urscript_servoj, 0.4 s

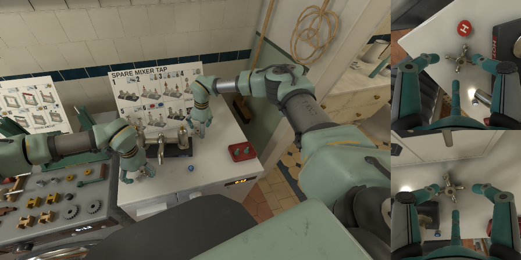R joints 84 34 -109 74 -112 79 -28, 577 -252 887, 0 0 -100, -69 -72 0, 71, tips 0 -44 146, 38 22 146, -38 21 146. L joints 80 20 -104 100 -129 89 51, 456 55 888, 0 0 -100, 100 -9 0, 71, tips 0 44 146, 38 -22 147, -38 -22 147. Torso joints 451. Base. Head -22 49. Camera 100 -31 1484, 61 -25 -75, -38 -93 0
servoj([1.4645, 0.5895, -1.8968, 1.2878, -1.9470, 1.3856, -0.4861]) # right
rq_move(128) # right
set_thumb([0.000, -0.044, 0.146]) # right
set_index([0.038, 0.022, 0.146]) # right
set_middle([-0.038, 0.021, 0.146]) # right
servoj([1.3908, 0.3563, -1.8129, 1.7415, -2.2566, 1.5481, 0.8903]) # left
rq_move(127) # left
set_thumb([0.000, 0.044, 0.146]) # left
set_index([0.038, -0.022, 0.147]) # left
set_middle([-0.038, -0.022, 0.147]) # left
set_torso([0.451])
set_base([0.000, 0.000, 0.0000])
set_head([-0.3869, 0.8497])

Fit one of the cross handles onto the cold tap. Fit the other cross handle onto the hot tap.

servoj([1.4315, 0.5732, -1.8942, 1.2501, -1.9461, 1.3597, -0.4998]) # right
rq_move(144) # right
set_thumb([0.000, -0.040, 0.146]) # right
set_index([0.034, 0.020, 0.146]) # right
set_middle([-0.034, 0.019, 0.146]) # right
servoj([1.3585, 0.3485, -1.8203, 1.7103, -2.2730, 1.5258, 0.8943]) # left
rq_move(145) # left
set_thumb([0.000, 0.039, 0.146]) # left
set_index([0.034, -0.020, 0.147]) # left
set_middle([-0.034, -0.020, 0.147]) # left
set_base([0.000, 0.000, -0.0002])
set_head([-0.3858, 0.8494])
